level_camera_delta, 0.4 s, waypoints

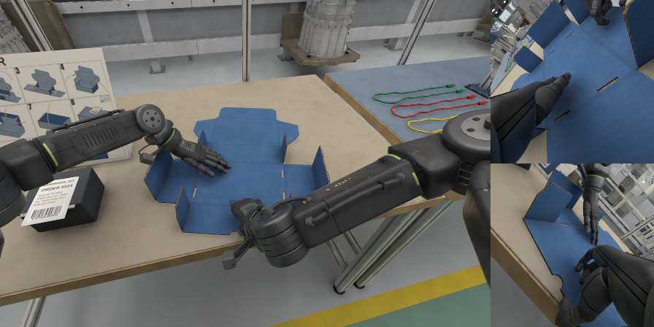R -9 471 269, -5 99 11, -40 -12 91, 29, tips 13 11 91, 13 68 91, 5 37 63, -9 34 56, -18 32 50. L -137 481 441, -4 100 2, -100 -4 -8, 26, tips 46 -87 63, 22 -121 81, 4 -131 82, -15 -122 82, -34 -104 71. Base. Head 0 45. Camera 472, 0 70 71, 100 0 0

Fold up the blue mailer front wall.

R501500510505500503500t500500500i500500500m500500500r500501501l501500500 L497517498496500511485t500500500i501503504m499529523r500503503l500500500 B500500500 E502500
